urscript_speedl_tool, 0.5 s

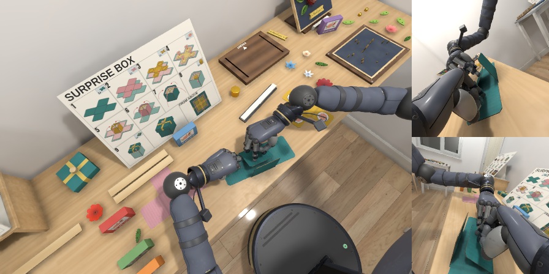R 117 609 199, -19 84 -50, -91 -34 -23, 0, tips 21 44 80, 17 48 125, 6 44 75, -10 40 66, -22 39 59. L 62 644 178, 44 86 25, -76 51 -42, 0, tips 21 -45 81, 17 -50 125, 6 -43 75, -10 -40 66, -23 -39 60. Base. Camera 653, -6 91 41, 100 6 0

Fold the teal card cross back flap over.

speedl(in_tool([0.004, -0.013, 0.032, 0.00, 0.00, 0.00]), a=5) # right
rq_move(255) # right
set_thumb([0.000, 0.000, 0.000]) # right
set_index([0.000, 0.000, 0.000]) # right
set_middle([0.000, 0.000, 0.000]) # right
set_ring([0.000, 0.000, 0.000]) # right
set_little([0.000, 0.000, 0.000]) # right
speedl(in_tool([0.000, 0.000, 0.000, 0.00, 0.00, 0.00]), a=5) # left
rq_move(255) # left
set_thumb([0.000, 0.000, 0.000]) # left
set_index([0.000, 0.000, 0.000]) # left
set_middle([0.000, 0.000, 0.000]) # left
set_ring([0.000, 0.000, 0.000]) # left
set_little([0.000, 0.000, 0.000]) # left
set_base([0.000, 0.000, 0.000])
